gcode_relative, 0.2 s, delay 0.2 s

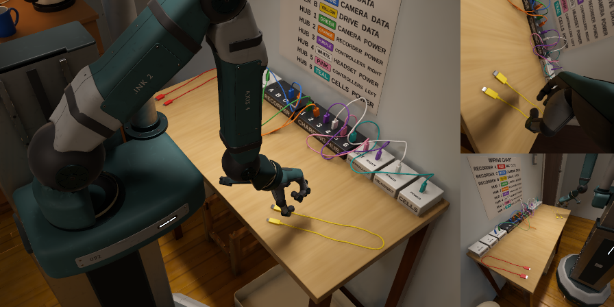R 142 419 85, 39 13 -91, -32 95 -1, 11, tips 17 29 107, 18 65 108, 6 44 74. Base. Camera 649 -46 897, -63 37 -68, 54 84 -5

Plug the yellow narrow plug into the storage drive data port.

G91 G1 X-17.0 Y-14.4 Z-17.9 A0.1 B0.3 C2.0 S10.8
M100 (base) -0.2 0.0 0.1
